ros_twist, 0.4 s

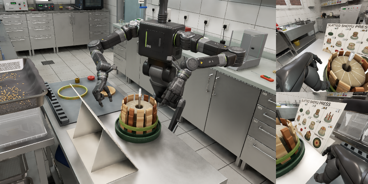R 555 24 80, -3 49 -87, 100 9 1, 43, tips 15 7 124, 15 86 125, 6 43 74, -10 41 66, -21 39 60. L 486 361 195, 26 -43 -86, -87 -50 -1, 42, tips 15 -7 125, 15 -86 125, 6 -43 74, -10 -41 66, -21 -39 60. Base. Camera 1374 872 741, -71 -54 -45, -62 78 5

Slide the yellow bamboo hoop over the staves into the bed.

right_twist: {linear: {x: -0.032, y: -0.270, z: 0.005}, angular: {x: -0.05, y: 0.00, z: -0.23}}
right_gripper: {position: 0.043}
right_thumb: {thumb_x: 0.000, thumb_y: 0.000, thumb_z: 0.000}
right_index: {index_x: 0.000, index_y: 0.000, index_z: 0.000}
right_middle: {middle_x: 0.000, middle_y: 0.000, middle_z: 0.000}
right_ring: {ring_x: 0.000, ring_y: 0.000, ring_z: 0.000}
right_little: {little_x: 0.000, little_y: 0.000, little_z: 0.000}
left_twist: {linear: {x: 0.013, y: -0.192, z: 0.159}, angular: {x: 0.03, y: 0.03, z: -0.16}}
left_gripper: {position: 0.042}
left_thumb: {thumb_x: 0.000, thumb_y: 0.000, thumb_z: 0.000}
left_index: {index_x: 0.000, index_y: 0.000, index_z: 0.000}
left_middle: {middle_x: 0.000, middle_y: 0.000, middle_z: 0.000}
left_ring: {ring_x: 0.000, ring_y: 0.000, ring_z: 0.000}
left_little: {little_x: 0.000, little_y: 0.000, little_z: 0.000}
cmd_vel: {linear: {x: 0.000, y: 0.000}, angular: {z: 0.000}}
